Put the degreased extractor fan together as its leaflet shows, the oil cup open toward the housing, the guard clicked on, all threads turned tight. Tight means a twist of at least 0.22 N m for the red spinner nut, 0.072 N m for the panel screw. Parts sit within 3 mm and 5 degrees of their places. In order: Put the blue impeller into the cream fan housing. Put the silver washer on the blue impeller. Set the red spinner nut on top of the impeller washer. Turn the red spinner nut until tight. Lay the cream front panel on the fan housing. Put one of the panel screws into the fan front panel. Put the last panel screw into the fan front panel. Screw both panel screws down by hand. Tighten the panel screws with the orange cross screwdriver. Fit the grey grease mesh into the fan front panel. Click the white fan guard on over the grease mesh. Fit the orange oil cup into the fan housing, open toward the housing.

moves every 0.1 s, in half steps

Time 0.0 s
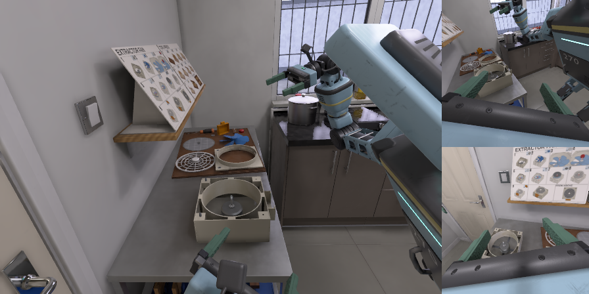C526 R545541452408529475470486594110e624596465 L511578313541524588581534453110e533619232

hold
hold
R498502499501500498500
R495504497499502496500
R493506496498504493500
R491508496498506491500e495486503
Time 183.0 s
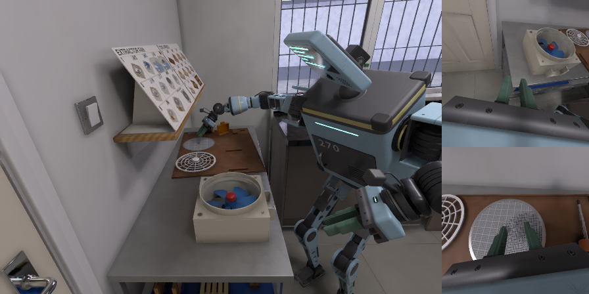C526 R454639586434571474463500593035e565586589 L553597344429565528537500593019e668578320

R498508446e494500498
R497502481e501504498
R501500498500498500500e498504499
hold
R500500500500500500500
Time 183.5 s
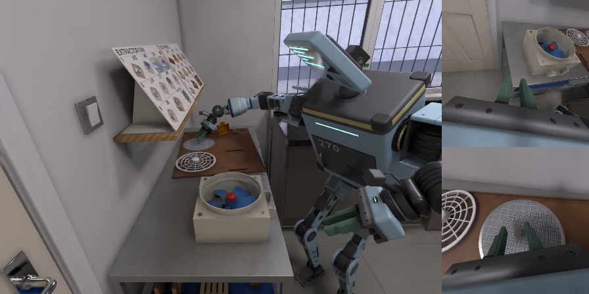C526 R453640579436570469457500590035e564586589 L553597344429565528537500593019e668578320

hold
hold
R499522502
R498542501
R498536499
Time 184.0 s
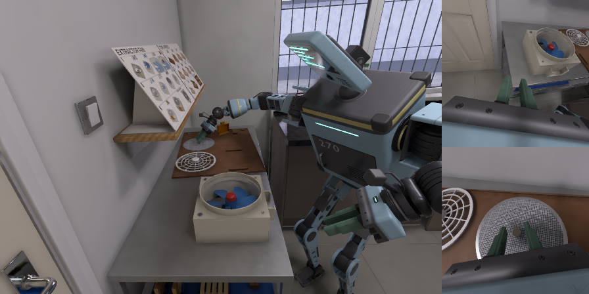C526 R453643579436570469457500590035e563587588 L553597344429565528537500593019e668578320

R500518500
R500508500
hold
hold
R500498500500500500476
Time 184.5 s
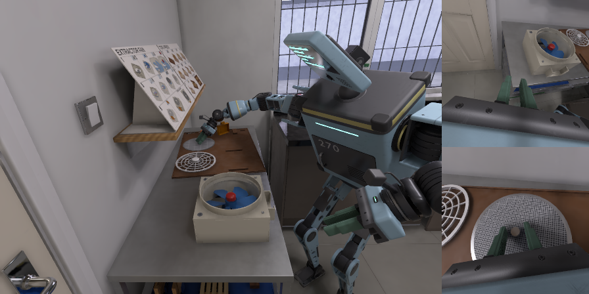C526 R453647579436570469457500590035e562587588 L553597344429565528537500593019e668578320

hold
hold
hold
hold
hold
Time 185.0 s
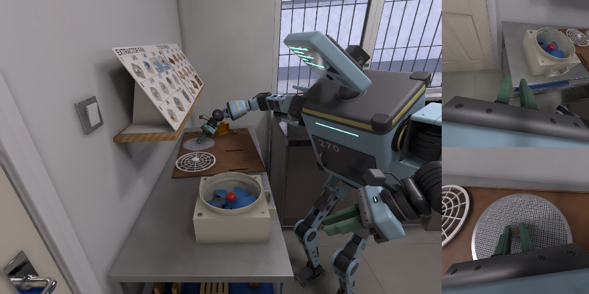C526 R453647579436570469457500590017e563587588 L553597344429565528537500593019e668578320

hold
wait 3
R501472496
R506444485
R514440454e530488510
R522450423
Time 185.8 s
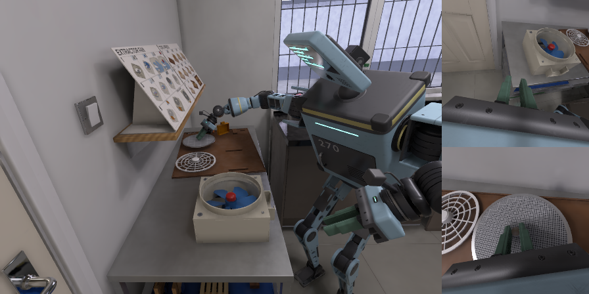C526 R455638574436570469457500590017e566585590 L553597344429565528537500593019e668578320

R525456405499502502500
R528462402e519478507
R528464400e509486504
R528466400500502500500e501490502
R528466400e492494498
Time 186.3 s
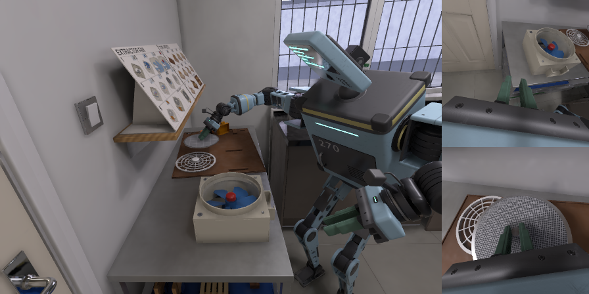C526 R462628548435570470458500591017e570580591 L553597344429565528537500593019e668578320

R528466400e485498496
R528464400498502499500e477498494
R528462400e467496493
R526462399e460498485
R526462401
